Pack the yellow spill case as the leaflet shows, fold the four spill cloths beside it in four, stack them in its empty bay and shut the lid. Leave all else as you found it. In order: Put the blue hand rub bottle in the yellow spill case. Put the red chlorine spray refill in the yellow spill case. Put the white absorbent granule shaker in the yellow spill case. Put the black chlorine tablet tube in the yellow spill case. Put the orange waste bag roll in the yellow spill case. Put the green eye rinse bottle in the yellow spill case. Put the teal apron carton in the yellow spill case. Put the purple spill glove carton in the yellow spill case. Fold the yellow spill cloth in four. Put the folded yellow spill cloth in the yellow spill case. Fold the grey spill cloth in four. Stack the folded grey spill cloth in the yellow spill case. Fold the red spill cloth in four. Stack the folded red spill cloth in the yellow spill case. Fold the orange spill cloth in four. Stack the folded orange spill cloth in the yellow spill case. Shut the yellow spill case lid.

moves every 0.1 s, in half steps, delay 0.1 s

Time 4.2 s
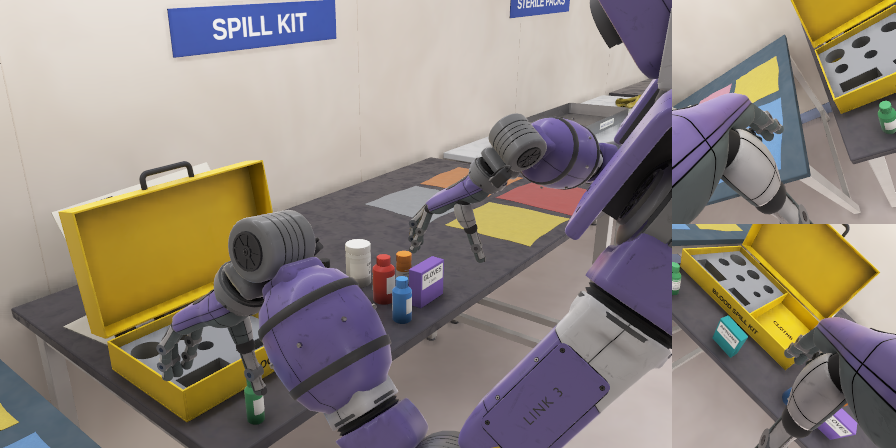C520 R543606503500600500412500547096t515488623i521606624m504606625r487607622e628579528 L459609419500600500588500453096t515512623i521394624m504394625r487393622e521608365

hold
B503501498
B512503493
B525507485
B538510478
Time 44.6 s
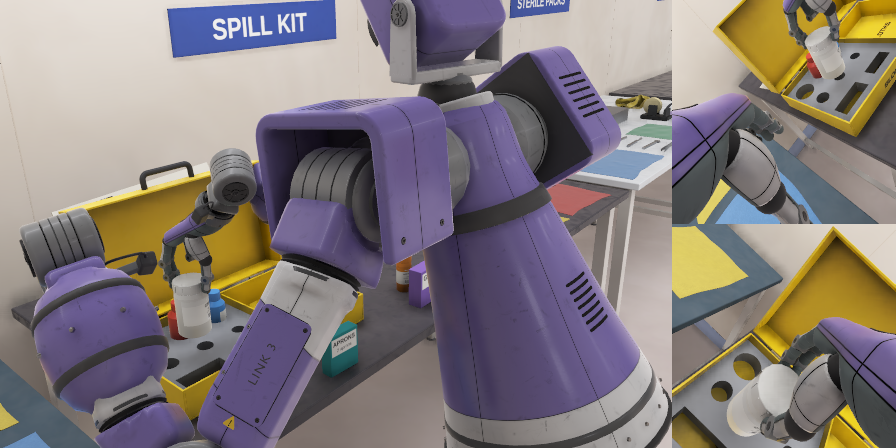C520 R430615497501600500412501548050t515513624i524579625m506577625r490543556e516593514 L419608430500600500538500407096t515512623i521394624m504394625r487393622e465605364

R422508526499494503500e455432503
R434510533e465440501
R448514531e472454498
R465518523e480470494
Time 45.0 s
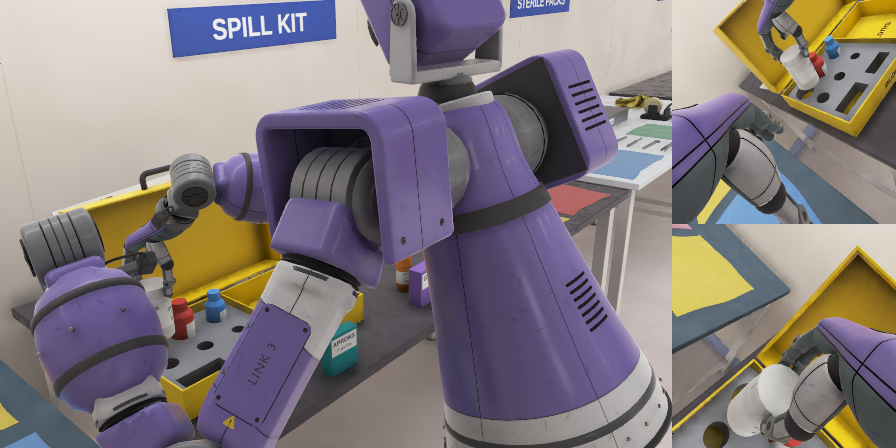C520 R414617500500600500410500544050t515513624i524579625m506577625r490543556e507580513 L419608430500600500538500407096t515512623i521394624m504394625r487393622e465605364

R479520517501498502500e487486495
R487522510e491494495
R494526505t500518498e496496497
R495524503e496496497
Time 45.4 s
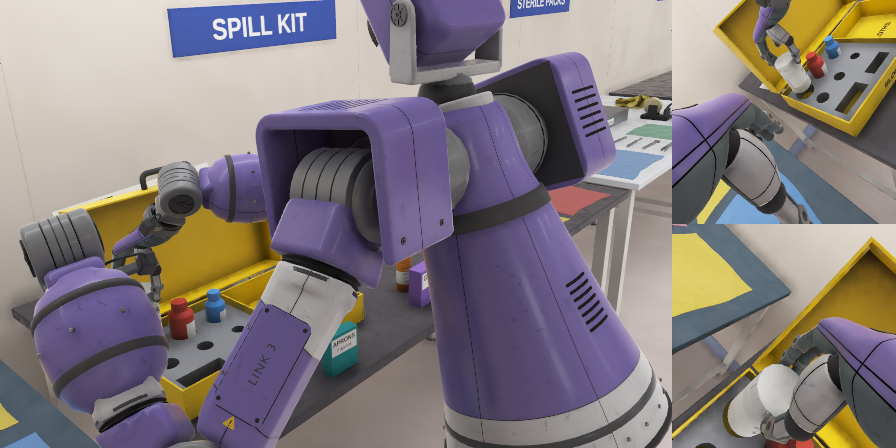C520 R408622504500600500410500543050t515513624i524579625m506577625r490543556e504576512 L419608430501600500538500407096t515512623i521394624m504394625r487393622e465605364

R498520501e497498499
R500514500e498500501
R501504502
hold
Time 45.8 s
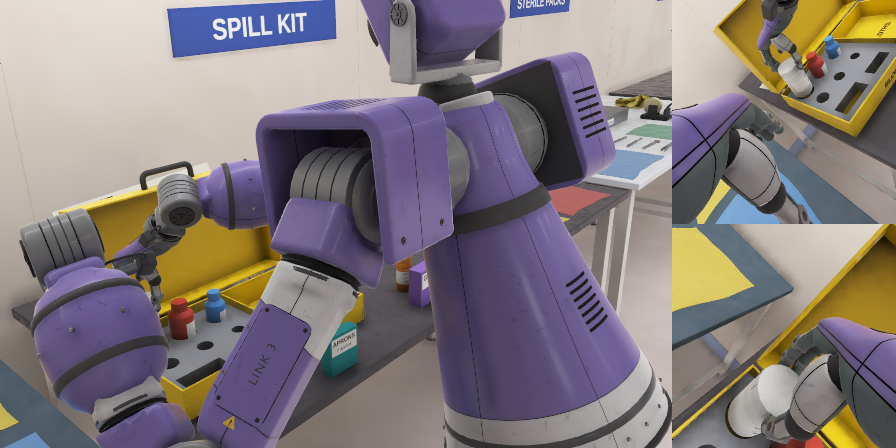C520 R407626504499600500410500543050t514513624i524579625m506577625r490543556e503576511 L419608430501600500538500407096t515512623i521394624m504394625r487393622e465605364

hold
hold
R500500500
R502502499
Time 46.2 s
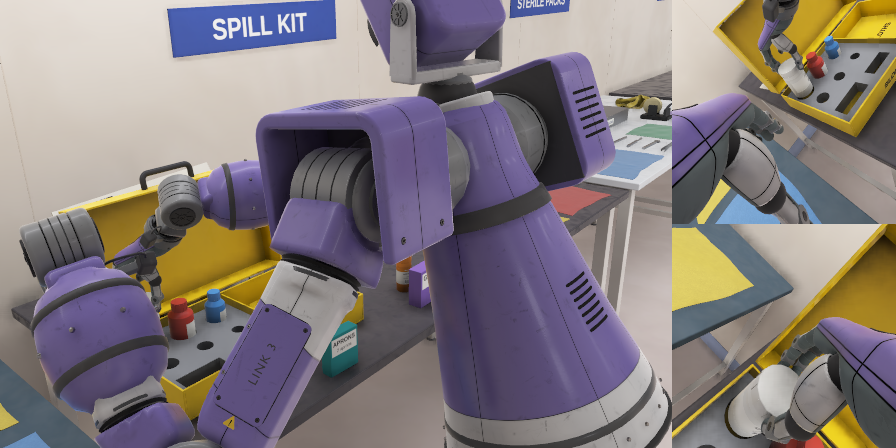C520 R407626504499600500410499543050t514513624i524579625m506577625r490543556e504576511 L419608430501600500538500407096t515512623i521394624m504394625r487393622e465605364

R501504497e497492504
R502506499e496488506
R501506502t502518498e497490504
R500508500e498494501
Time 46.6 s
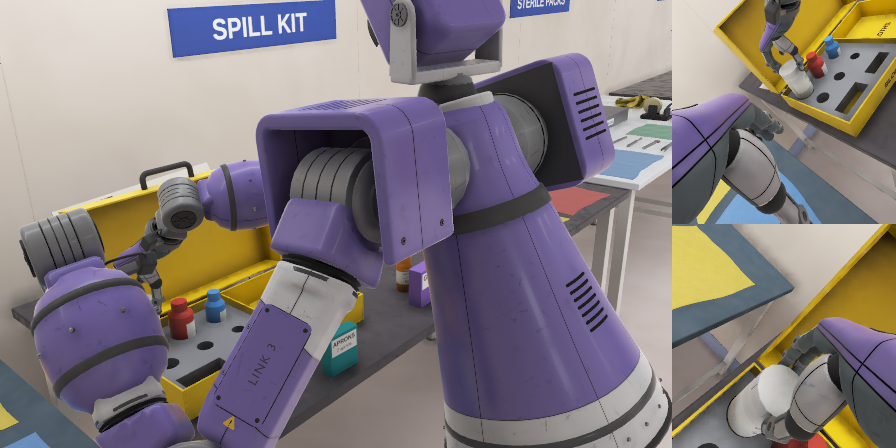C520 R408627504499600500410499543050t514513624i524579625m506577625r490543556e503575512 L419608430501600500538500407096t515512623i521394624m504394625r487393622e465605364

R500510500e496494502
R500510500e496494500
R500508500e497496499
R500508500e498500496
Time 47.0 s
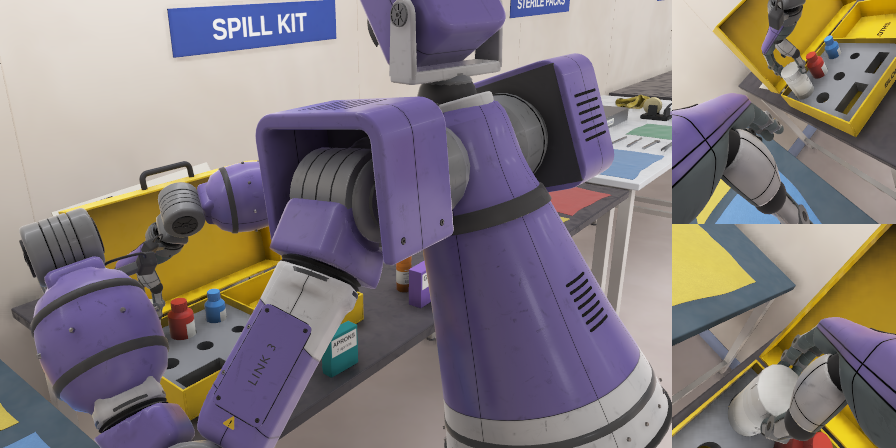C520 R408630504499600500410499543050t515513625i524579625m506577625r490543556e503574512 L419608430500600500538500407096t515512623i521394624m504394625r487393622e465605364

R500512500e498506496
R500508500
R500508500
R500508500
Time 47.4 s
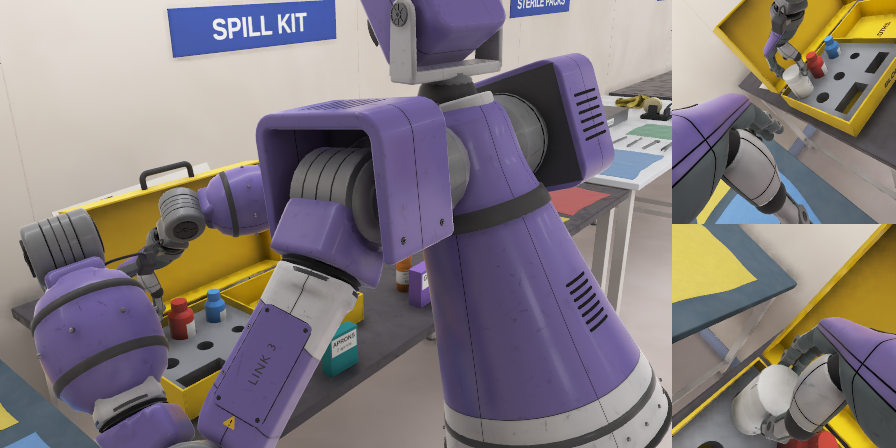C520 R408632504499600500410499543050t515513625i524579625m506577625r490543556e503574512 L419608430501600500538500407096t515512623i521394624m504394625r487393622e465605364

R501510497
R501510497
R500510500
R500510500
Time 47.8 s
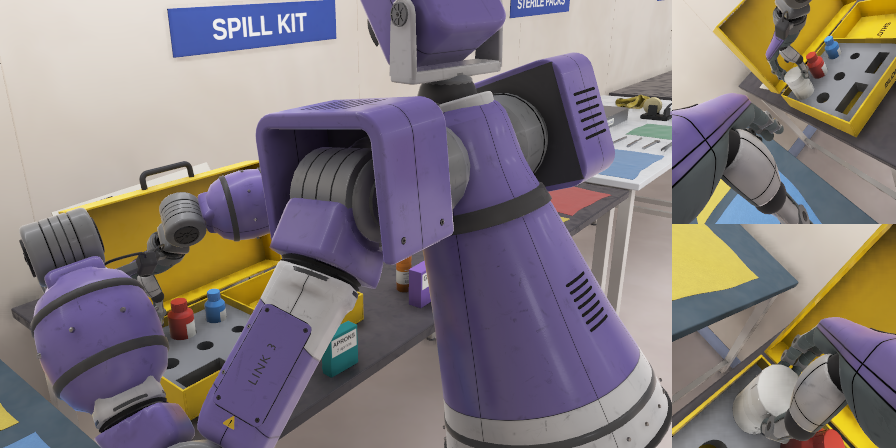C520 R408634504499600500410499543050t515513625i524579625m506577625r490543556e503575511 L419608430500600500538500407096t515512623i521394624m504394625r487393622e465605364

R500510500
R500510500
R500510500
R500508500
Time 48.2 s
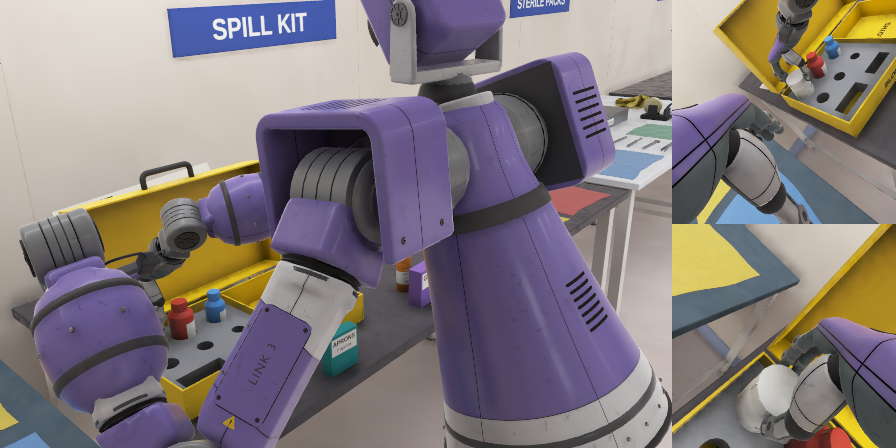C520 R408636504499600500410499543050t515513625i524579625m506577625r490543556e503576510 L419608430500600500538500407096t515512623i521394624m504394625r487393622e465605364

R500510500
R500498500
hold
R501500502t503518497m499491498
